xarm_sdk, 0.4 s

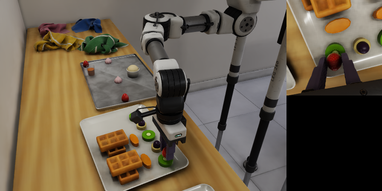R 644 427 51, 1 0 -100, 17 -99 1, 28. Base. Camera 799 929 583, -15 -82 -55, -98 19 -2
arm.set_servo_cartesian([643.7, 427.4, 51.5, 179.7, -0.4, 9.7])
arm.set_gripper_position(220)
base.move(0.0, 0.0, 0.0)

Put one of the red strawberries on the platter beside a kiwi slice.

arm.set_servo_cartesian([645.3, 426.6, 42.2, 179.8, -0.4, 9.6])
arm.set_gripper_position(216)
base.move(-0.1, 0.0, 0.0)
